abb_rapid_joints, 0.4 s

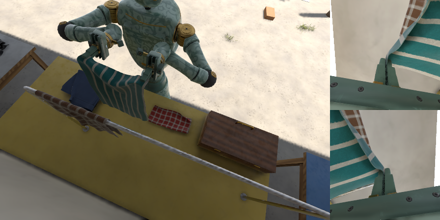R joints 102 24 -75 122 40 -119 27, 535 -61 584, 97 0 22, -22 0 97, 2. L joints 86 47 -54 131 33 -97 5, 543 196 583, 98 0 22, 22 0 -98, 2. Torso joints 353. Base. Camera 838 368 1073, -39 -9 -92, -36 93 6
T_ROB_R: MoveAbsJ [102.1,23.7,-74.7,121.8,39.8,-119.5,26.6], vmax, fine, tool0;
T_ROB_R: g_MoveTo 2.3;
T_ROB_L: MoveAbsJ [85.6,46.5,-54.4,131.2,33.1,-96.5,4.9], vmax, fine, tool0;
T_ROB_L: g_MoveTo 2.1;
Set_torso [353.3];
Set_base [0.0,0.0,0.0];

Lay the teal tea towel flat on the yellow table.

T_ROB_R: MoveAbsJ [102.1,23.4,-74.7,121.7,39.9,-119.8,26.7], vmax, fine, tool0;
T_ROB_R: g_MoveTo 5.0;
T_ROB_L: MoveAbsJ [85.5,46.9,-54.3,131.4,33.2,-96.3,4.9], vmax, fine, tool0;
T_ROB_L: g_MoveTo 4.1;
Set_base [10.6,-27.8,0.0];
